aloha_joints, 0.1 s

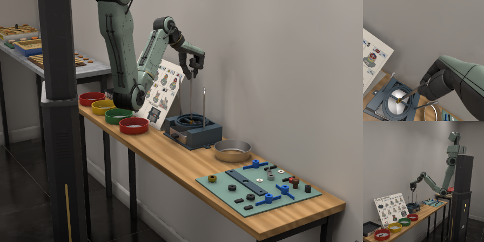R joints -51 5 129 -21 -98 22, 419 330 287, 7 1 -100, 94 34 6, 0, tips 20 44 148, 22 67 150, 8 54 76, -13 52 68. Torso joints 766. Base. Camera -81 -2009 966, 18 92 -35, 98 -19 0
[-0.897, 0.085, 2.257, -0.364, -1.707, 0.378, 0.00, 0.020, 0.044, 0.148, 0.022, 0.067, 0.150, 0.008, 0.054, 0.076, -0.013, 0.052, 0.068, 0.766, 0.000, 0.000, 0.000]

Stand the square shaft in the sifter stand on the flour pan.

[-0.912, 0.087, 2.245, -0.398, -1.710, 0.400, 0.00, 0.023, 0.061, 0.142, 0.025, 0.050, 0.143, 0.008, 0.054, 0.076, -0.013, 0.052, 0.068, 0.766, 0.000, 0.000, 0.000]
